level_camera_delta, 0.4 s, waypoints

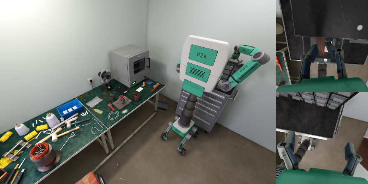R 1195 709 1492, 18 97 18, 73 0 -69, 116. L 1143 832 1763, 9 98 16, 88 0 -47, 23. Base. Camera 1351, 0 61 79, 100 1 0

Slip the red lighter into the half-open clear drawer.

R500500500 L500511500506500497477 B500500500
